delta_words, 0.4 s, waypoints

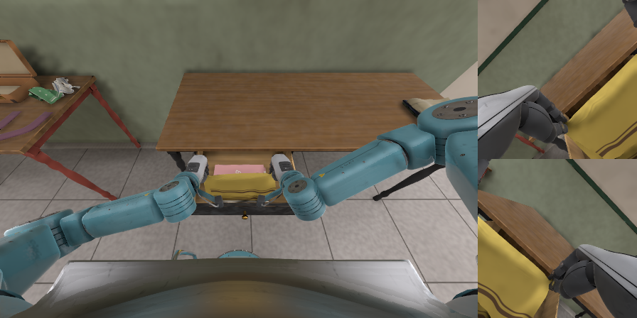R 121 480 279, 0 96 28, -1 -28 96, 0, tips 14 42 123, 22 49 125, 5 42 122. L -117 480 275, 0 96 28, 1 28 -96, 0, tips 15 -37 124, 22 -48 125, 5 -45 122. Base. Head 0 55. Camera 1400, 0 82 57, 100 0 0

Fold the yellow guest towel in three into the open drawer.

R down 8 away 32 tipaway 1 open 1t506534481i496475486m500493496 L right 1 down 8 away 33 tipaway 1t505464481i496526485m500507496 B500500500
